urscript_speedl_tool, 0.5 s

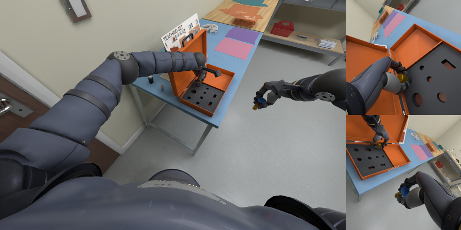R 360 378 300, 0 100 0, 7 0 100, 10, tips 15 31 125, 24 57 126, 7 55 125, -10 43 56, -22 42 51. L 162 489 554, -6 100 5, -55 1 -83, 18, tips 15 -29 124, 24 -61 125, 6 -64 126, -10 -43 56, -22 -42 51. Base. Head 9 57. Camera 550, 0 84 54, 100 0 0

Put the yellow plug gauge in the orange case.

speedl(in_tool([0.000, 0.000, 0.000, 0.00, 0.00, 0.00]), a=5) # right
rq_move(255) # right
set_thumb([0.000, 0.000, 0.000]) # right
set_index([0.000, 0.000, 0.000]) # right
set_middle([0.000, 0.000, 0.000]) # right
set_ring([0.000, 0.000, 0.000]) # right
set_little([0.000, 0.000, 0.000]) # right
speedl(in_tool([0.000, 0.001, 0.020, 0.00, 0.00, 0.00]), a=5) # left
rq_move(246) # left
set_thumb([0.000, 0.000, 0.000]) # left
set_index([0.000, 0.000, 0.000]) # left
set_middle([0.000, 0.000, 0.000]) # left
set_ring([0.000, 0.000, 0.000]) # left
set_little([0.000, 0.000, 0.000]) # left
set_base([0.000, 0.000, 0.000])
set_head([0.00, 0.00])
